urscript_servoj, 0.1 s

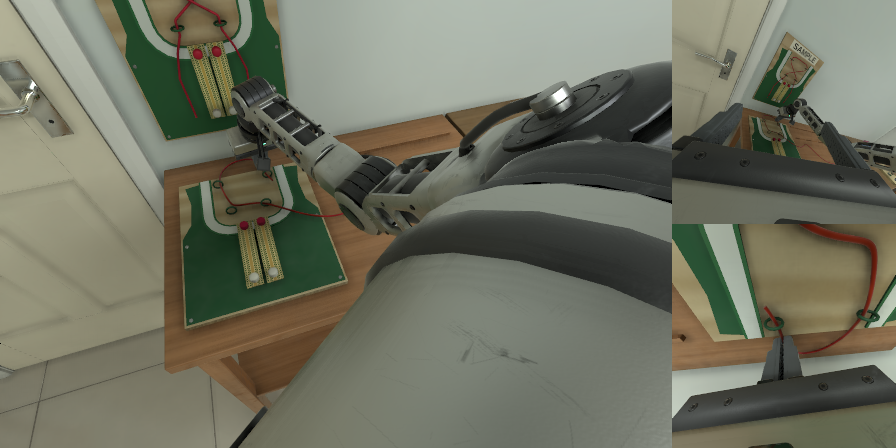R joints 37 21 -2 59 13 -77 15, 583 -404 835, 31 -13 -94, 40 92 1, 3. L joints 5 39 -6 138 -104 43 0, 398 93 1147, 55 -83 -7, -78 -54 32, 110. Torso joints 476. Base. Head -52 52. Camera 87 -59 1342, 38 -48 -79, -78 -62 0
servoj([0.6434, 0.3610, -0.0420, 1.0215, 0.2303, -1.3444, 0.2672]) # right
rq_move(249) # right
servoj([0.0941, 0.6830, -0.0973, 2.4065, -1.8078, 0.7556, -0.0068]) # left
rq_move(0) # left
set_torso([0.476])
set_base([0.000, 0.000, 0.0000])
set_head([-0.9025, 0.9072])

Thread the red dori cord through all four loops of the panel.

servoj([0.6068, 0.3431, -0.0305, 1.0750, 0.1612, -1.3825, 0.4121]) # right
rq_move(255) # right
set_base([0.000, 0.000, -0.0002])
set_head([-0.9007, 0.9062])
